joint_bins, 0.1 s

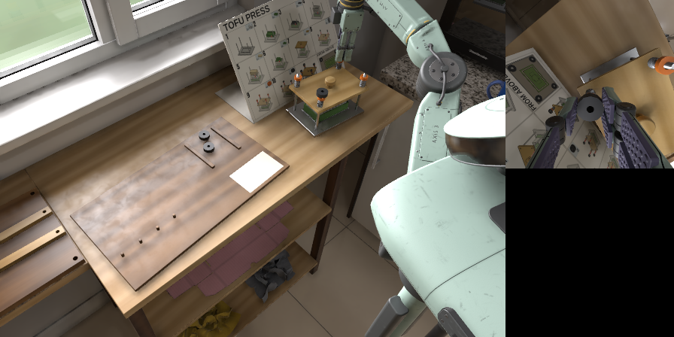R joints 47 120 -94 51 -64 105 115, 813 -194 161, 0 0 -100, -95 31 0, 29. Torso joints 587. Base. Camera -40 484 864, 59 -27 -76, -41 -91 1

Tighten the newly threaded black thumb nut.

127 129 125 126 130 128 151 50 128 128 128 128
